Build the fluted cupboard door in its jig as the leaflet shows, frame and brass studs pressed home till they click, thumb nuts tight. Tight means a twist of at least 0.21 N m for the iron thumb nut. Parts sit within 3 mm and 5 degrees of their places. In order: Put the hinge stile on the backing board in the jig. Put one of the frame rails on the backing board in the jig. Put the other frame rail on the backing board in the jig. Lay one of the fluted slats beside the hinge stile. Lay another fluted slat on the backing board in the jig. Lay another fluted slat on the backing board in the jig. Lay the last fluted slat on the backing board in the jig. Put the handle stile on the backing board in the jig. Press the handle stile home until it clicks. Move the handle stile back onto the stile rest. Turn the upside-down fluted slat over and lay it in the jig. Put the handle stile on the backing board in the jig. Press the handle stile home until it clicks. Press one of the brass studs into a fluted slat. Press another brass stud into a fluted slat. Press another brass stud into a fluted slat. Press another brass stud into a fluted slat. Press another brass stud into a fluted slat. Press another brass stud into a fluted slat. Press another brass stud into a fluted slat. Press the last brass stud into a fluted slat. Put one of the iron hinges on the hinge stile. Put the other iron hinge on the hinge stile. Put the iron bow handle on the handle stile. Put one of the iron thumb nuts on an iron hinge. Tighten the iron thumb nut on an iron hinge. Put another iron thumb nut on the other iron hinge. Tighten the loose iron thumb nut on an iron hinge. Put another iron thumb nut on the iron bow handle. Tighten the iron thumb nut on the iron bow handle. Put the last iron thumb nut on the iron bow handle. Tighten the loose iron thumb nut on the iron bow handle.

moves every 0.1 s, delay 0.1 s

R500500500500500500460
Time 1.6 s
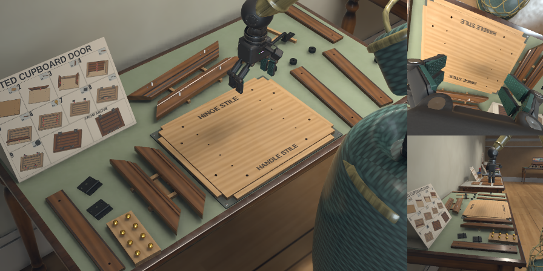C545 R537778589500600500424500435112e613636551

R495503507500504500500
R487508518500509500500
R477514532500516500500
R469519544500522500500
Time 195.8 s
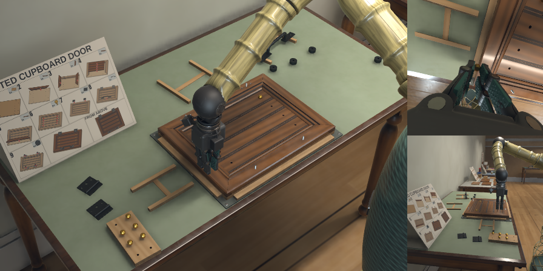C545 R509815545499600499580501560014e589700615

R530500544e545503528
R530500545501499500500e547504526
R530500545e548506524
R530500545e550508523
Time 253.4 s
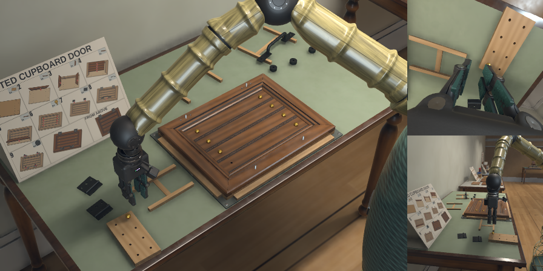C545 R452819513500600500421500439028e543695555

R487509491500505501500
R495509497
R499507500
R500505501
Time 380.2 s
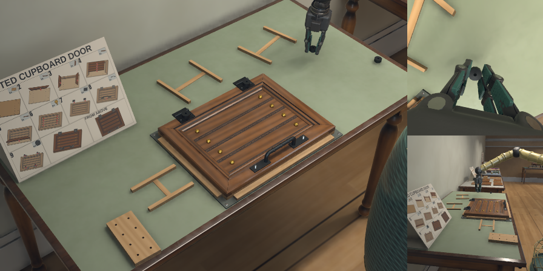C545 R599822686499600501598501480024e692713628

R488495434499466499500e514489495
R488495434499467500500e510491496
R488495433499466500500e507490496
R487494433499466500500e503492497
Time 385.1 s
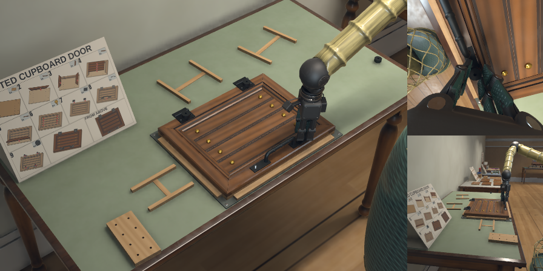C545 R580824583500600500508500600024e672701625

R500500500500550500500e478462481
R500500500500552500500e462440466
R500500500501553499500e467452470
R500501500501553499500
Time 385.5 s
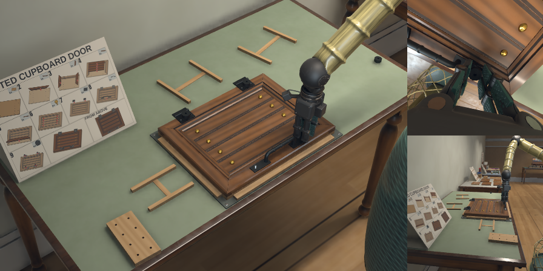C545 R580824583500600500575500566024e661684615

R501501500500553500500
R501501500500552500500e485484486
R500500500501552499500
R500501500500552499500e483484484
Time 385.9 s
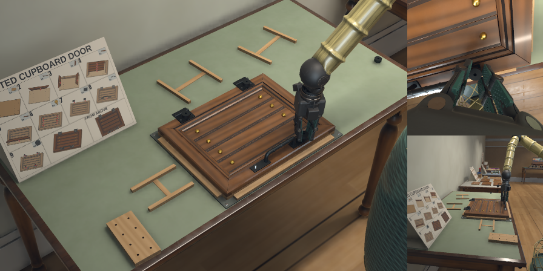C545 R580824583499600500600501492024e655676609

R500501500500553499500e483484484
R500500500500554499500
R500501500500554499500e477480477
R500500500501555499500e475481474
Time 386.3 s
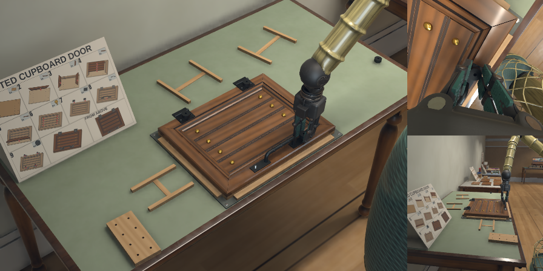C545 R580824583499600500563500422024e647668600

R500500500500555499500
R500500500500555499500
R500500500500555499500
R500500500500555499500
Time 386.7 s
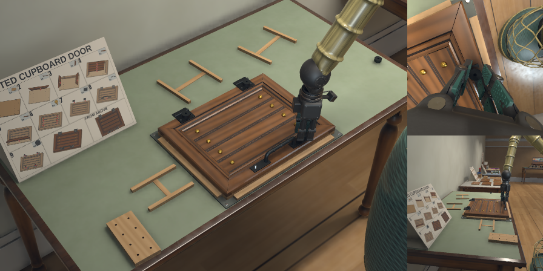C545 R580825583499600500484499401024e635660588

R500500500500555499500e471488468
R500500500500554499500
R500500500500554499500
R500500500500554499500e478494475
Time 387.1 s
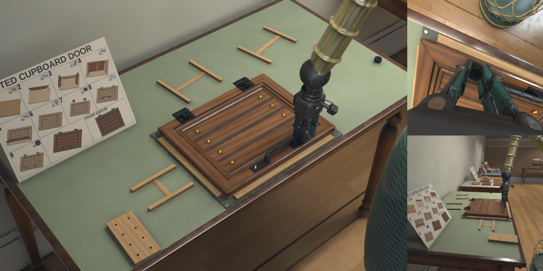C545 R580825583499600500416499445024e623655574

R501500500500555499500
R501500500501555499500
R501500500501555499500e481498477
R500500500500554499500
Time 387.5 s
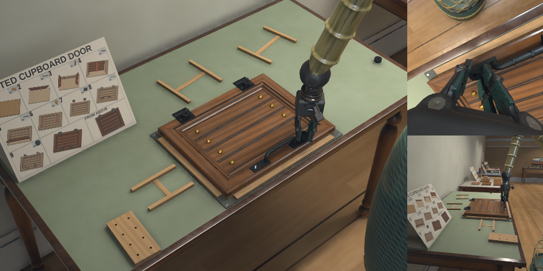C545 R580825583499600500403499526024e615654565

R501500501500544499500
R501500501500523499500
hold
hold
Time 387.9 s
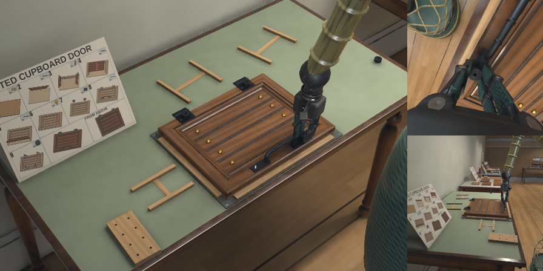C545 R580825583499600500422499563024e612653561

R501499501501498499510
R501499501501494499507
R501499501500476499500
R501500500500457500500
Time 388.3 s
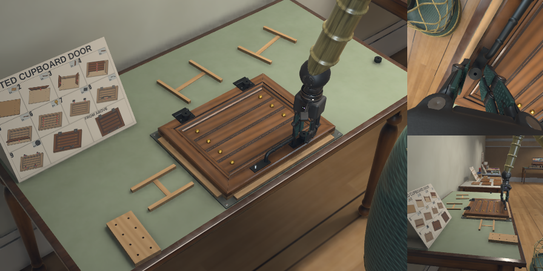C545 R580824583500600500413500549031e613653562

R500500500500449500500
R499500499500447500500
R499500499500448500500e519504524
R500500499500447499500
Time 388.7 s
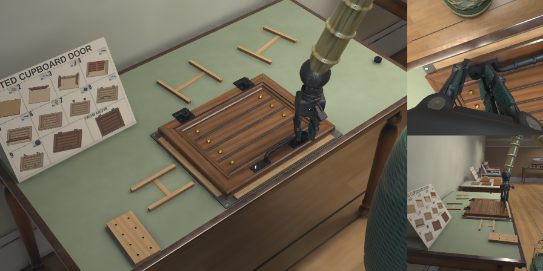C545 R580824583499600500404499473031e620654571

R501500500500448499500
R500500500500448500500
R500500500499448500500
R500500500499448500500e529513533
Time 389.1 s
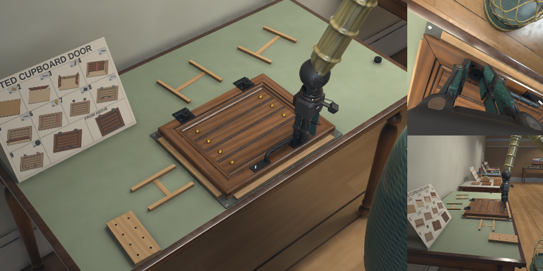C545 R580824583500600500452500412031e630657582

R500500500500448500500e529515533
R500500499500448500500
R500500499500448500500
R500500500500448500500
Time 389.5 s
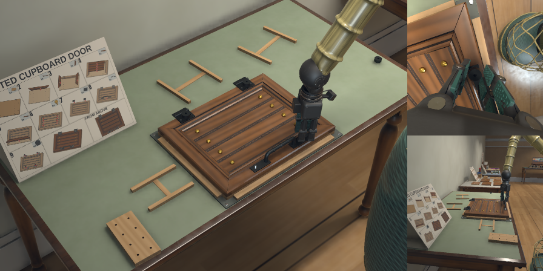C545 R580824583500600500530500405031e642664595

R500500500500448500500e524520527
R499500500500448500500
R500501500500448500500e521520522
R500500499500447500500
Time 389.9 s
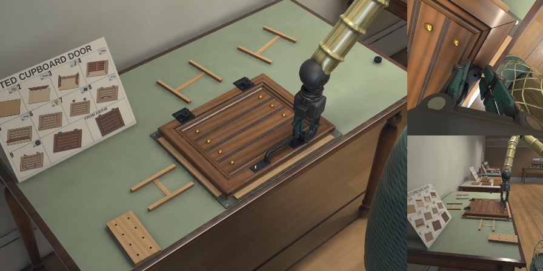C545 R580824584500600501589500454031e652673606

R500500499499448500500e517518517
R499500500500448500500e515518516
R500501500500447500500
R500500499500451500484e512514511
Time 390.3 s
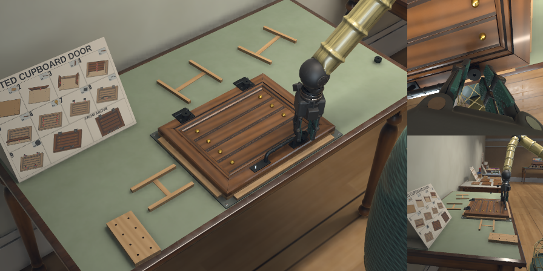C545 R580825584500600500595500532031e658680612

R500499499500470500500
R499500499500494500500
R500500500500521500500
R500500500500543500500e490489491
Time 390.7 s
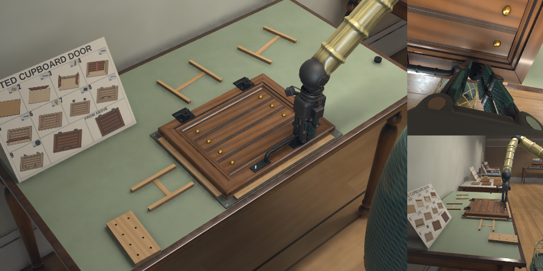C545 R580824583500600500590500544025e659681613

R500501500500552500500
R500501500500553500500e485485486
R500501500500553500500
R500501500500554500500e482483482
